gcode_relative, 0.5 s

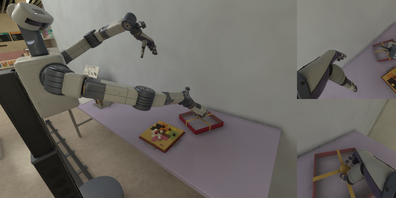R 775 -408 61, 36 21 -91, 50 -86 0, 26, tips 15 19 124, 15 75 125, 6 44 74, -10 40 66, -21 39 59. L 608 -121 483, 0 0 -100, -100 0 0, 96, tips 15 12 123, 21 -106 124, 4 -106 125, -13 -107 122, -28 -104 102. Base. Camera 16 -871 622, 53 73 -43, 77 -63 -11

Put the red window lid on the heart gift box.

T1 G91 G1 X0.1 Y-0.1 Z-3.6 A0.0 B0.0 C0.0 S14.4
T1 M100 (thumb) 0.3 2.9 0.1
T1 M100 (index) 0.5 -6.7 -0.3
